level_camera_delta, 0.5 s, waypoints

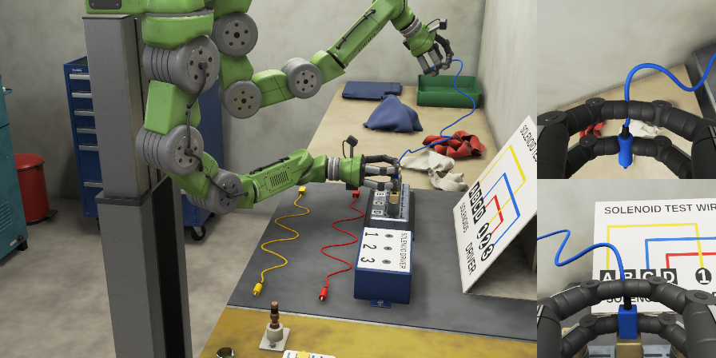R 320 554 1430, 98 -1 -21, -21 0 -98, 0, tips 18 -7 130, 18 4 130, -18 14 130, -18 -13 130. L 495 354 1736, 69 70 15, -34 50 -80, 0, tips 18 5 128, 18 -4 128, -18 -12 128, -18 11 128. Base. Camera 682, 0 37 93, 100 1 0

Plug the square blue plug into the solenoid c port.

R500498499500501501527t501484501i500519501m500508501r500491501 L503502501500500500500t500480484i500530473m500531475r500469476 B500500500
